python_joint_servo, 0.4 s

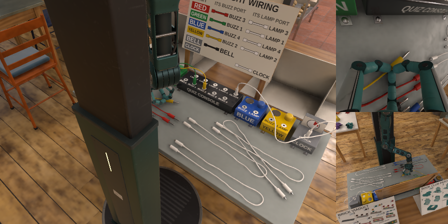R joints -61 -12 82 -35 -54 -161, 265 111 5, 17 -49 -85, -68 -69 26, 5, tips 0 -11 136, 10 6 133, -9 5 136. Torso joints 808. Base. Camera -417 -411 781, 57 43 -70, 60 -80 1
arm.servo_j([-1.066, -0.203, 1.433, -0.613, -0.941, -2.806])
arm.gripper.move(0.005)
arm.move_thumb(0.000, -0.011, 0.136)
arm.move_index(0.010, 0.006, 0.133)
arm.move_middle(-0.009, 0.005, 0.136)
torso.move(0.808)
base.move(0.000, 0.000, 0.000)

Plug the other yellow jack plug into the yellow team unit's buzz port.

arm.servo_j([-1.064, -0.204, 1.433, -0.612, -0.939, -2.806])
arm.gripper.move(0.000)
arm.move_thumb(0.000, -0.003, 0.131)
arm.move_index(0.004, 0.003, 0.131)
arm.move_middle(0.001, -0.001, 0.129)
